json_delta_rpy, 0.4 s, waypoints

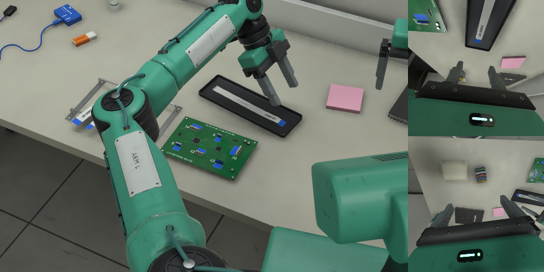R 578 -4 290, 0 0 -100, 0 100 0, 110. L 721 243 98, -19 -51 -84, 94 -35 0, 60. Camera -348 89 1085, 66 21 -72, 27 -96 -3

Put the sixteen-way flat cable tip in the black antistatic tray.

{"done": true}
